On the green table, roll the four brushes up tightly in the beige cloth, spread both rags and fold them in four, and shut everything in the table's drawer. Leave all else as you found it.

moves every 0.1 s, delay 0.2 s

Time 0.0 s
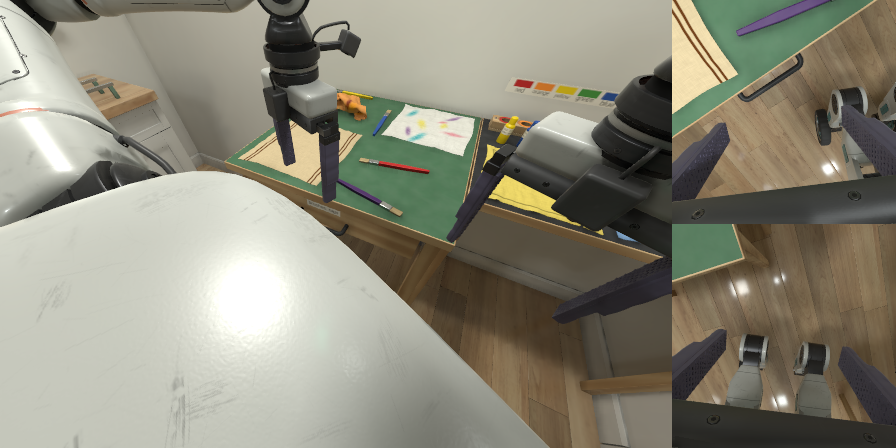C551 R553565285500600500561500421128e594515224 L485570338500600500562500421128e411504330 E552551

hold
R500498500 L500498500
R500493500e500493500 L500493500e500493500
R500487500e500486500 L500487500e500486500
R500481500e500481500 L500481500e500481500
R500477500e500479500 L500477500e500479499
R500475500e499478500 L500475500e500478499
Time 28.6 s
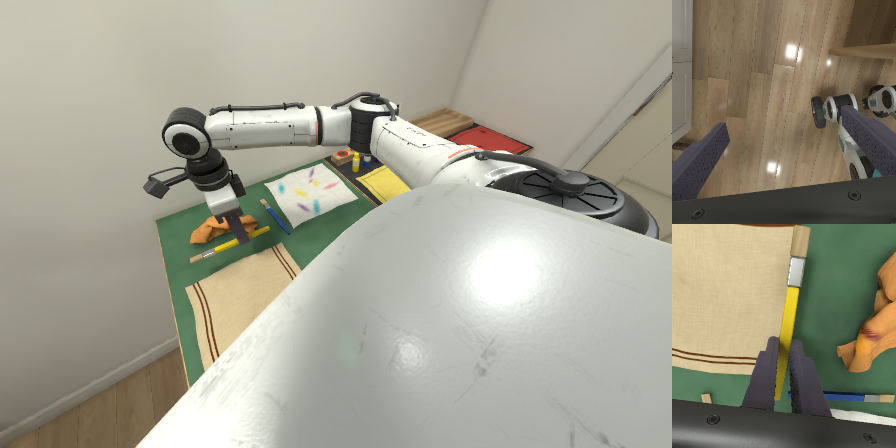C549 R440609334500600500446500584013e513546350 L400570193500600500562500579128e427499123 E446549

R482500487500496500500 B500500478
R483500487500495500500 B500500478
R484500488500495500500 L501500499500499500500 B500500478
R484500488500496501500e485496493 B500500479
R484500487500496501500 B500500480
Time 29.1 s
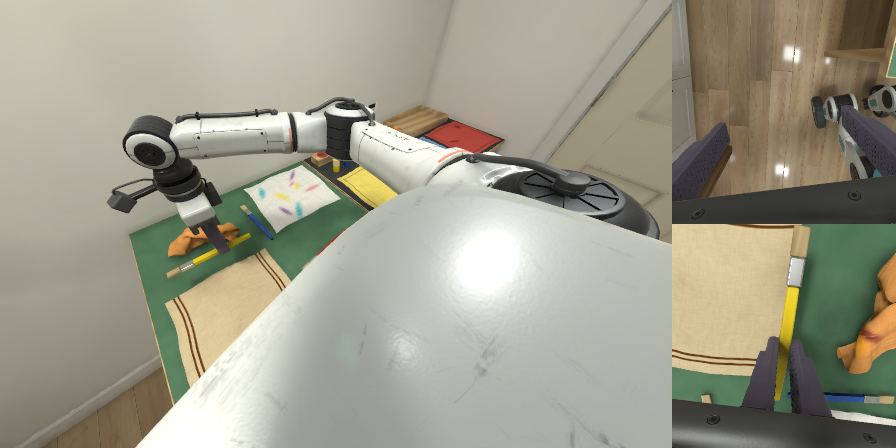C549 R431609328500600500439500580013e504546346 L400570193500600500562500579128e428499122 E446549

R485499487500496500500 L500500499 B500500481
R486500487500496500500 B500500481
R486500488500496500500 L500500499 B500500481
R487500488500496500500 B500500482
R488500488500496500500 L500500499 B500500483
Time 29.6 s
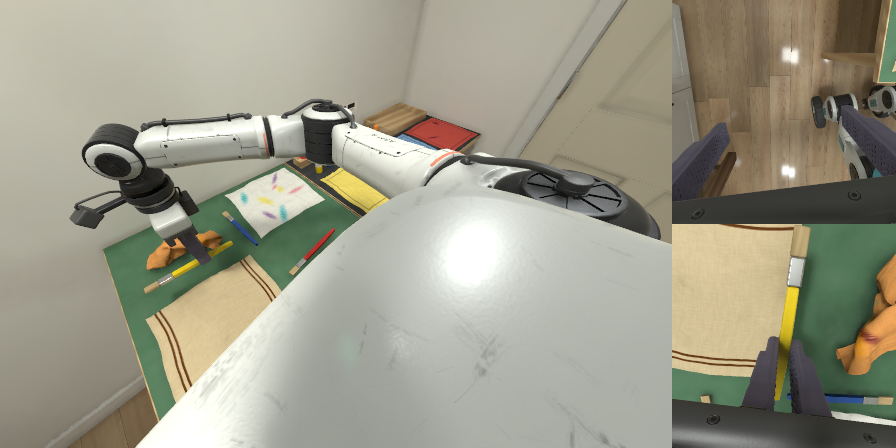C549 R422608320500600500433500574013e494545340 L400570192500600500561501579128e427500122 E446549

R488500488500497500500 L501500499501499500500 B500500484
R488500489500497501500 L501500499 B500500484
R489500489500497501500 L500501498 B500500485
R490500490500497500500 B500500486
R491500490500497500500 L500500499 B500500487
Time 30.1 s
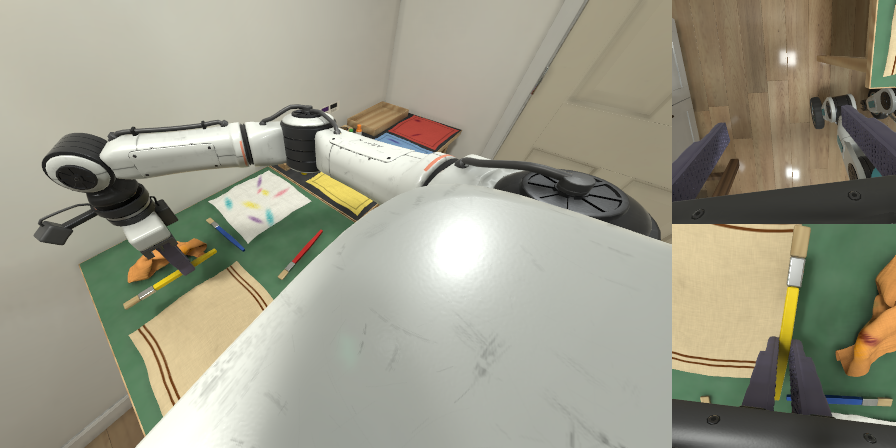C549 R415608314499600500428500570013e487545335 L400570191500600500560500580128e428501121 E446549

R492500490500497500500 L501500498 B500500487
R492500490500497500500 L501500498 B500500488
R492500491500497500500 L500500499500499500500 B500500489
R492500492 L500500498 B500500491
R493500492500498500500 B500500491
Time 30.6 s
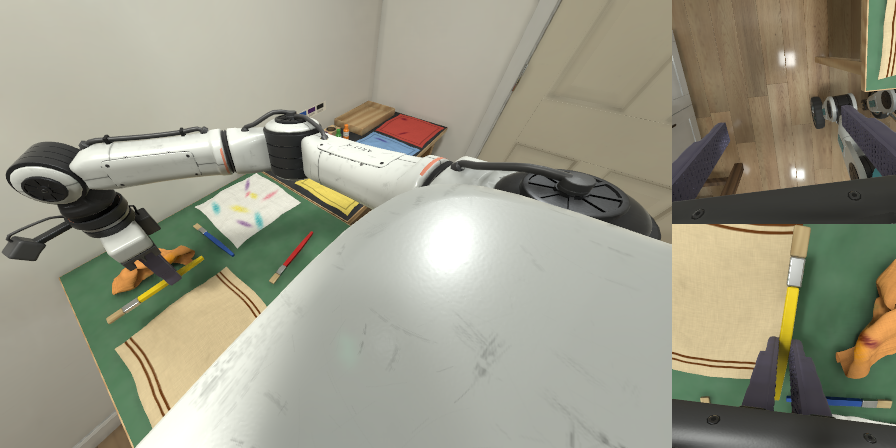C549 R410608308500600500424500565013e482545330 L400570191500600500560500580128e428502120 E446549

R494500492500498500500 L501500498 B500500492
R495500494500498500500 B500500493
R496500494 L500500499500499500500 B500500494
R496499495500499501500 L500500498 B500500495
R496499496500499501500 B500500496
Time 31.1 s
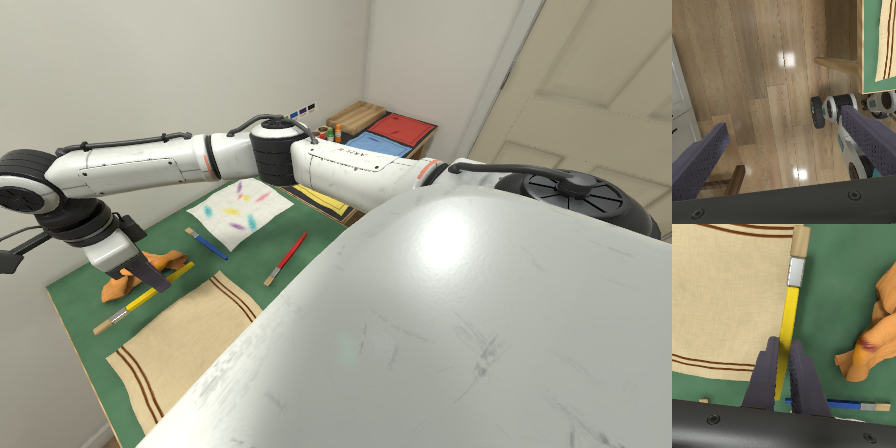C549 R407609304500600500422500563013e479544326 L400570190500600500559500581128e429503120 E446549

R497500496500498500500 L501500499 B500500497
R498500496 L501500499 B500500497
R498500497 L500500498
L500500498500499500500
R499500498 L500500498
